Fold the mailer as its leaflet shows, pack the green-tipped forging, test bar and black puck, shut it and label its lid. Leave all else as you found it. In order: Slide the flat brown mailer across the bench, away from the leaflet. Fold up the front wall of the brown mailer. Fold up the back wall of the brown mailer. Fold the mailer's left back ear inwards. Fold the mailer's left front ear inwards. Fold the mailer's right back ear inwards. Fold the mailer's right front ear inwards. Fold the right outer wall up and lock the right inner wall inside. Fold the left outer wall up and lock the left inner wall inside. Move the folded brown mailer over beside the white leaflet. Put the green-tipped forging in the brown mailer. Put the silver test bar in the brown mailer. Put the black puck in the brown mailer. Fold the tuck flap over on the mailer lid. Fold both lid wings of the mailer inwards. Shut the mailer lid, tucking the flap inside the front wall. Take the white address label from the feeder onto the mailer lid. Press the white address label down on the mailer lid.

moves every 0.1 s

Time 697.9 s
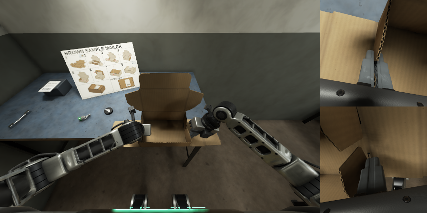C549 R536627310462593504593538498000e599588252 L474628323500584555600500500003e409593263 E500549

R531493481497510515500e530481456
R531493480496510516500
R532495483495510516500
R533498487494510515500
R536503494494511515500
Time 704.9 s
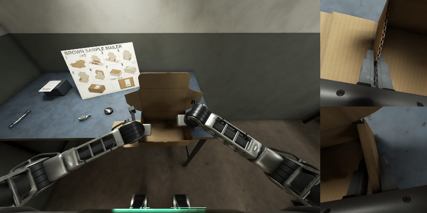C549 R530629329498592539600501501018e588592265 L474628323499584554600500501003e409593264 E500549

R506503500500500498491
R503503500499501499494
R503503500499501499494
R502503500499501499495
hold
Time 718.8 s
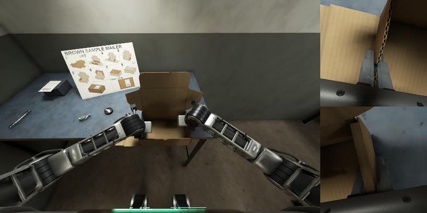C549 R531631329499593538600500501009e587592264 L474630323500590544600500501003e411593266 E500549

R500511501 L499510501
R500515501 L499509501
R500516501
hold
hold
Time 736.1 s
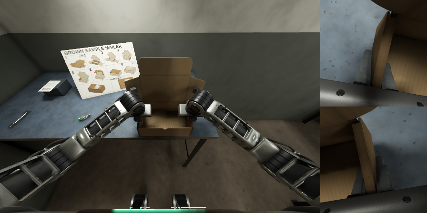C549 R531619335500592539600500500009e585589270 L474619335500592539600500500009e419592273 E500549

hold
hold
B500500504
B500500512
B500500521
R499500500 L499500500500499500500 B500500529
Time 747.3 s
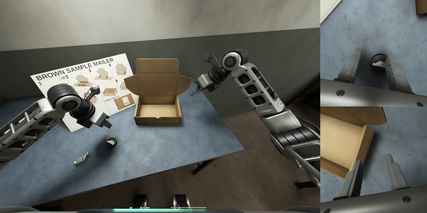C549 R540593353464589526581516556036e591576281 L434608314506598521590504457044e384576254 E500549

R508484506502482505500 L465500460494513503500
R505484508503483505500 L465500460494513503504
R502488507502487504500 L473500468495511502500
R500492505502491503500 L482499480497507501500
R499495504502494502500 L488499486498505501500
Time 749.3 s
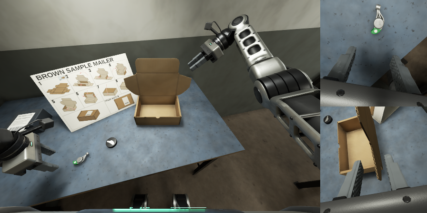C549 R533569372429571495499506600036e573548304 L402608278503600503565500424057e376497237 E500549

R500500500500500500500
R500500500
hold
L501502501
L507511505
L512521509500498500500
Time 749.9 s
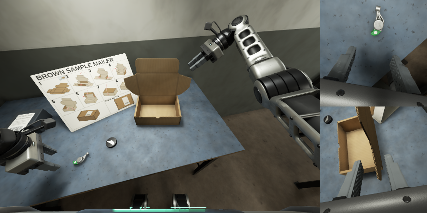C549 R533569372429571495499506600036e573548304 L404609279503600503565500424057e374501238 E500549

L516531513500496500500
L517537514500496500500
L512539509
L506536504500499500500
L503526501
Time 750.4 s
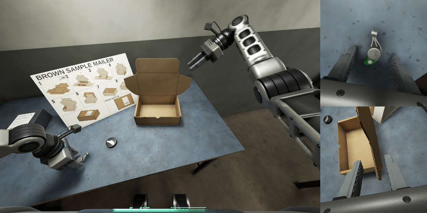C549 R533569372429571495499506600036e573548304 L410628284503600502569500427057e367535238 E500549

L501514501
L500505500
hold
hold
L500500500500500500460
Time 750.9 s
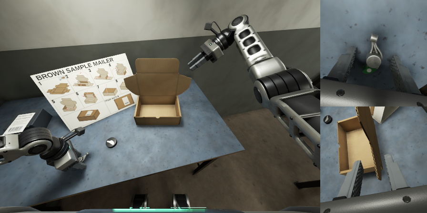C549 R533569372429571495499506600036e573548304 L410632284503600502569500427057e367540237 E500549

L500500500500500500460
L500500500500500500460
L500500500500500500476
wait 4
L500486500
L500470500
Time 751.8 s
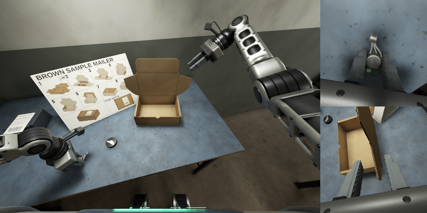C549 R533569372429571495499506600036e573548304 L411630284503600502569500427023e367537237 E500549

L501456501
L503449502500499500500
L512453509500496500500
L521464517500494500500
L521481517500495499500
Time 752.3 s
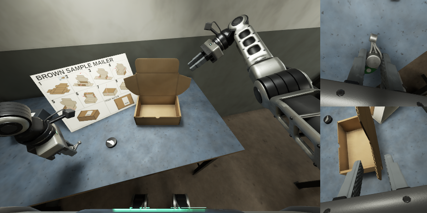C549 R533569372429571495499506600036e573548304 L415607288502600503572500431023e368521240 E500549

L513494511500496499500
L508500508500495500500
L509501509500496500500
L511501510500497501500
L512500509500497501500
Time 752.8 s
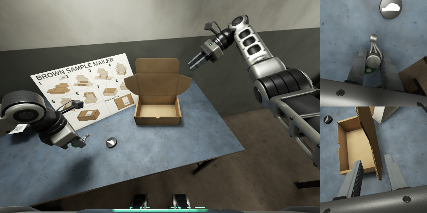C549 R533569372429571495499506600036e573548304 L422605293502600502577500436023e371555240 E500549

L511500509500497500500
L513500511500496500500
L525500520500492500500e521531531
L537500530500489499500e529529548
L544500536500487500500e531518556
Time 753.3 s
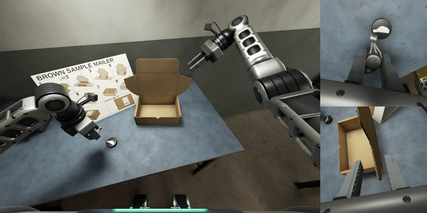C549 R533569372430571495499506600036e573548304 L434606303502600502584499446023e381570255 E500549

L544499536501487500500e531506555
L544498536501487500500e530497551
L543499536501487499500e530491547
L543500536501487499500e531486544
L543500536501487499500e535486540
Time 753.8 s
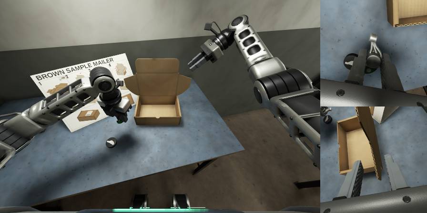C549 R533569372430571495499506600036e573548304 L457605322501600503595500468023e398568283 E500549

L544499536500487499500e538485537
L544499536500487499500e543488532
L543499536501486499500e547493526
L542500535501487499500e549494522
L536500529501489499500
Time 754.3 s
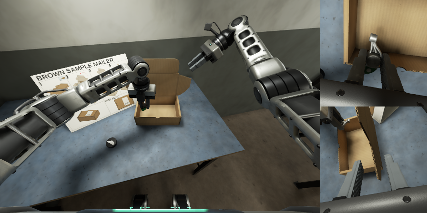C549 R533570372430571495499506600036e573548304 L481606342500600503600501493023e422563299 E500549

L528500523501492499500
L515500513500495499500
L505500504
hold
hold
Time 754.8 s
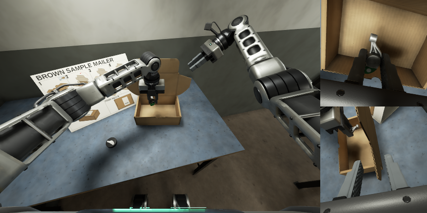C549 R533569372429571495499506600036e573548304 L488605348500600503600500501023e432561302 E500549

L500512503
L499526506500501500500
L499539505
L499545503
L500542501
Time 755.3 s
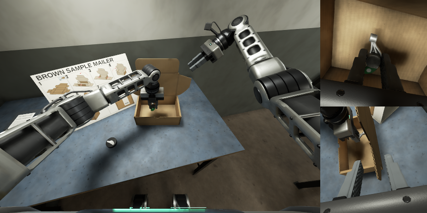C549 R533569372429571495499506600036e573548304 L488621350500600503600500500023e434567300 E500549

L500533500
L500521500
L500512500500500500514
hold
L500501500
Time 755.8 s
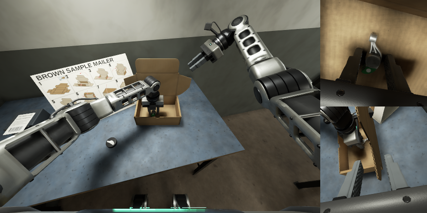C549 R533569372429571495499506600036e573548304 L488631350500600503600500500037e436571298 E500549

hold
hold
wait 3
L500486499
L500471499
L500457499e491483508
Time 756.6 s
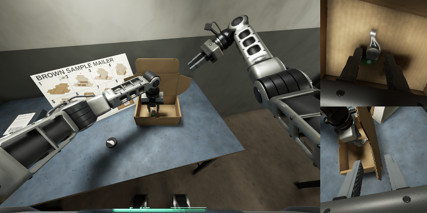C549 R533569372429571495499506600036e573548304 L488623350500600503600500500037e435569299 E500549

L498451497e489480508
L488456491
L474468485500499500500
L462483479
L455495475
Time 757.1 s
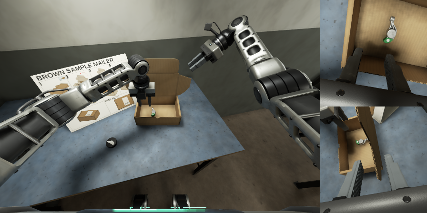C549 R533570372429571495499506600036e573548304 L476606342500600504600500501037e421564299 E500549

L452502473499499500500
L452502473499499500505
L452501473499499500500
L452501473500499500500e456494469
L452502473e457490466
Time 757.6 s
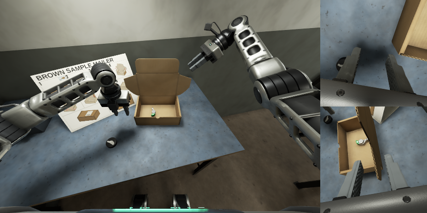C549 R533569372429571495499506600036e573548304 L450606328500600504600500503042e396564284 E500549

L453501474499499500500e460487463
L453501474
L452501474500499501500
L452501473500499501500
L453500474
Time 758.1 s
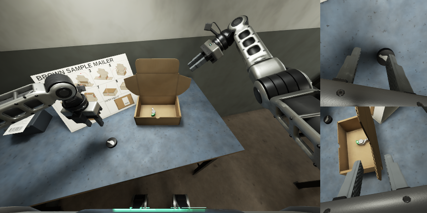C549 R533570372429571495499506600036e573548304 L424607313500600504600500504042e376555261 E500549

L453500474499499500500
L452500473499499500504
L452500473500499500500
L453500474500499500500
L452501474
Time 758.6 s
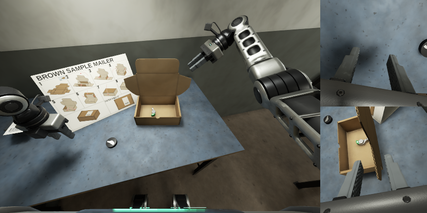C549 R533570372429571495499506600036e573548304 L398607299500600504600500506046e367533237 E500549

L452501474500499500500
L452500473500498500500e506466470
L452500473e508471476
L452500474e508477480
L453501473499499501500
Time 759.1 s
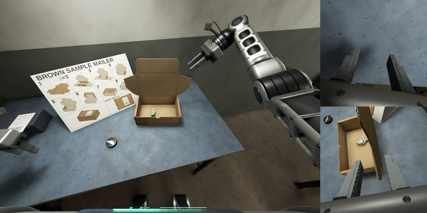C549 R533569372429571495499506600036e573548304 L372607284500600504600500508046e370514223 E500549

L453500474
L452501473500499500503
L452501473
L453500474
L453500474500499500500
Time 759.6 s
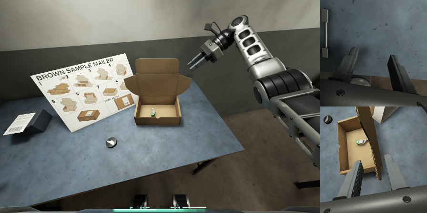C549 R533569372429571495499506600036e573548304 L346608270500600504600499510049e373510216 E500549

L453500474
L453501473
L454501474499499501500
L461501478
L470500483
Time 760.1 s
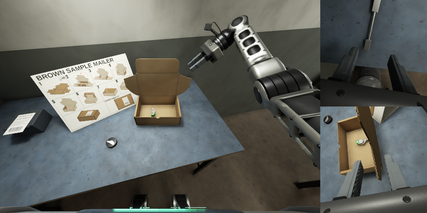C549 R533569372429571495499506600036e573548304 L322608257500600503599500512049e371516216 E500549

L483500491
hold
L500500500
hold
hold
hold
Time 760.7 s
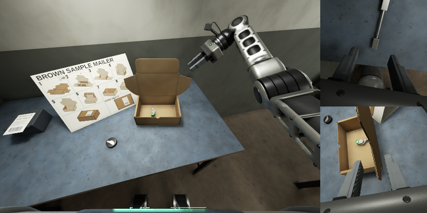C549 R533569372429571495499506600036e573548304 L320608255500600503599500512049e371517217 E500549

L501510506
L501521514
L502531520500501500500
L502537521
L502539515
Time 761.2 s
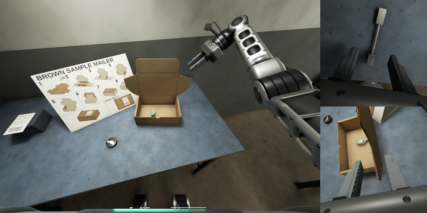C549 R533569372429571495499506600036e573548304 L320620263500600503599500511049e368525225 E500549

L501537508
L500526502
L500515500
L500506500
hold
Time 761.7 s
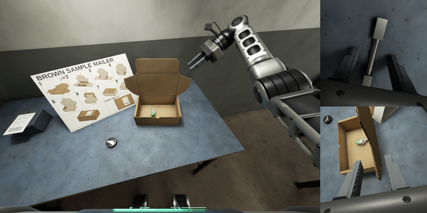C549 R533569372429571495499506600036e573548304 L321633265499600503599500511049e367532231 E500549

L500500500
L500500500500501500460
L500500500500501500460
L500500500500500500463
hold
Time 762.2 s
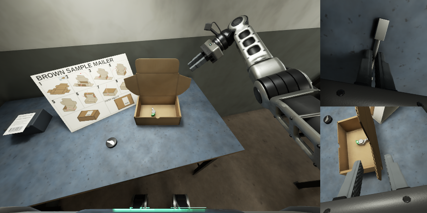C549 R533569372429571495499506600036e573548304 L321633265499600503599500510007e367532231 E500549

hold
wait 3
L500486500
L500471500
L500457499
L502451501
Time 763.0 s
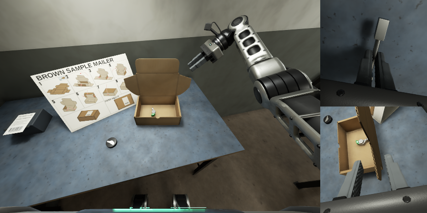C549 R533569372429571495499506600036e573548304 L321622265499600503599500510007e368526226 E500549

L510453506
L521462512
L534478518500501499500
L543493523
L547500525
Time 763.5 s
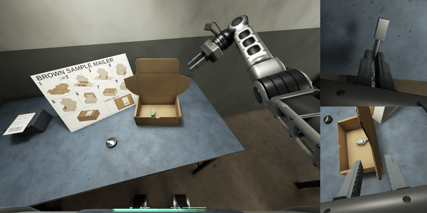C549 R533569372429571495499506600036e573548304 L334605272500600503600500509007e371516218 E500549

L547501525500501500500
L547500526
L548500526
L548500525501501499500
L547500525
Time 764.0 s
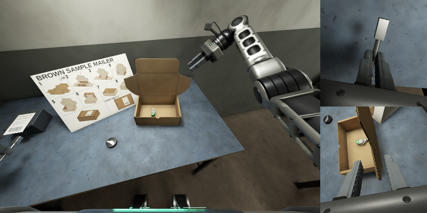C549 R533570372429571495499506600036e573548304 L360606286499600504600500508007e370516221 E500549

L547500525500501500500
L547500526
L547500526
L547500525500501499500
L547500525
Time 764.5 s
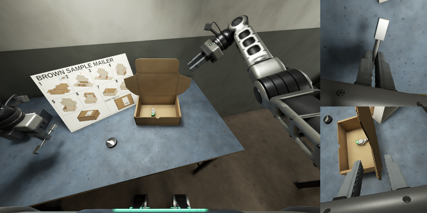C549 R533569372430571495499506600036e573548304 L386606300499600503600500506007e367527232 E500549

L547500526
L548500526500501500500
L548500525e508535539
L547500525501501500500
L547499526
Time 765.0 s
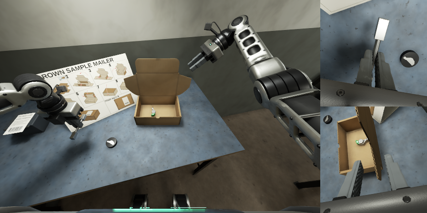C549 R533569372430571495499506600036e573548304 L412605314499600504600500505007e371546253 E500549

L547500525500501499500
L547500525
L547500525500501500500
L548500525
L548500525500501500500
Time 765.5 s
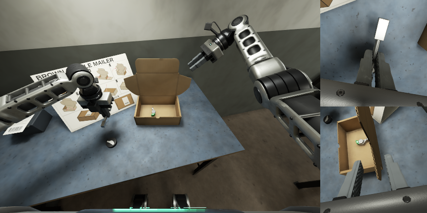C549 R533569372430571495499506600036e573548304 L438605327500600503600500503007e386559276 E500549

L547500525
L547500525501501500500
L547499525501501499500
L547499525
L546500524500501500500e543495526
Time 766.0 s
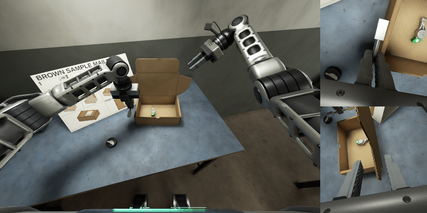C549 R533569372430571495499506600036e573548304 L463605341500600503600500502007e408563294 E500549

L539500521
L530499516501501500500
L516499509
L505500503
hold
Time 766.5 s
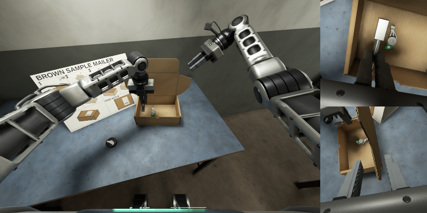C549 R533569372429571495499506600036e573548304 L477605348500600504600500500007e422561300 E500549

hold
L499512503
L499526505
L500539505
L500545504500501500500
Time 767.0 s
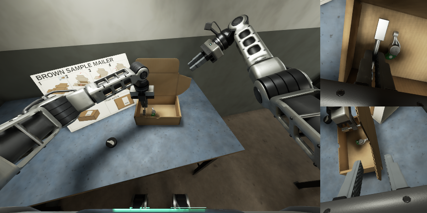C549 R533569372429571495499506600036e573548304 L477618350500600503600500500007e423564299 E500549

L500542501
L500533500
L500520500
L500511500500500500514
L500505500
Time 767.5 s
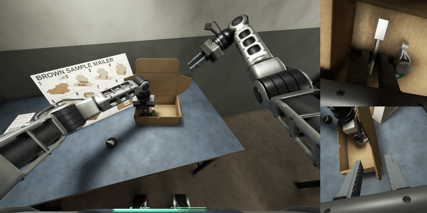C549 R533569372429571495499506600036e573548304 L476631350500600503600500500021e426570297 E500549

hold
hold
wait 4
L500487500
L500473499
L500460499e491484506
